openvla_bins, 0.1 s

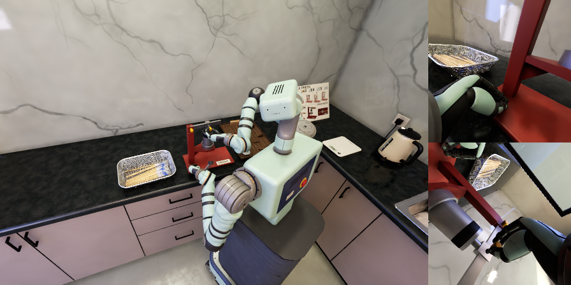R -18 -67 1089, -35 -61 71, -94 19 -30, 8, tips 13 29 104, 18 49 105, 3 50 104. L -108 143 1209, 11 -9 99, 98 16 -10, 0, tips 12 -35 103, 19 -42 105, 4 -41 104. Base. Camera 918, 5 -77 -64

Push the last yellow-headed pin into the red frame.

128 127 129 128 128 128 0 128 128 128 128 128 128 128 128 128 128 128 128 128 128 128 0 128 128 128 128 128 128 128 128 128 128 128 128
